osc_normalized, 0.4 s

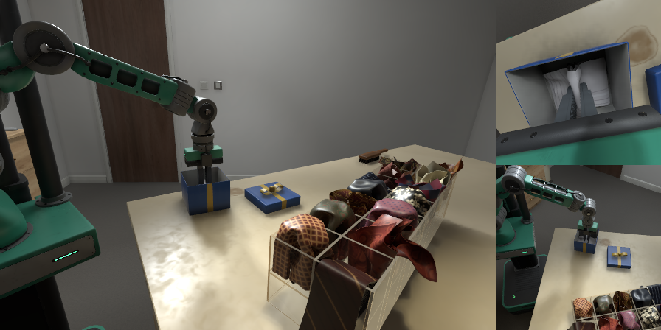R 194 511 944, 0 0 -100, 42 91 0, 9. Camera 829 21 1321, -63 69 -34, 73 68 1

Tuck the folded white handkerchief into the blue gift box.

[-0.001, -0.003, -0.036, 0.005, -0.001, 0.000, 0.25]
